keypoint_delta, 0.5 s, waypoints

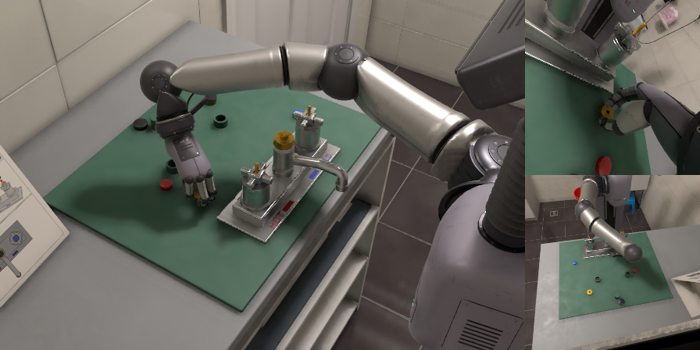R -98 788 738, 0 100 0, 47 0 -88, 19, tips 13 25 103, 20 56 105, 6 56 104, -8 34 52. Camera 815, 1 71 70, 100 -1 0

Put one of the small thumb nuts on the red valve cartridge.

R501478500506501486492501512t500508498i499494499m500496499r500500497
